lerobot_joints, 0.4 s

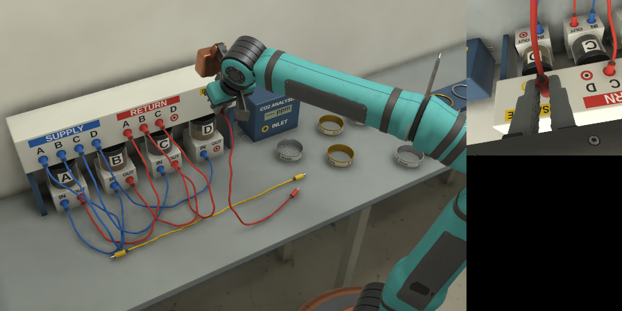R joints -38 -16 105 -16 65 32, 507 282 289, 49 8 -87, -17 99 -1, 12. Camera -466 633 1056, 69 -27 -67, -36 -93 1
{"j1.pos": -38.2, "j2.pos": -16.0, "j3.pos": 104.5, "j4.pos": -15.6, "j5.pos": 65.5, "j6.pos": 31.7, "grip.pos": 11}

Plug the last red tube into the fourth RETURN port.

{"j1.pos": -42.6, "j2.pos": -8.3, "j3.pos": 103.4, "j4.pos": -19.3, "j5.pos": 61.0, "j6.pos": 40.4, "grip.pos": 0}
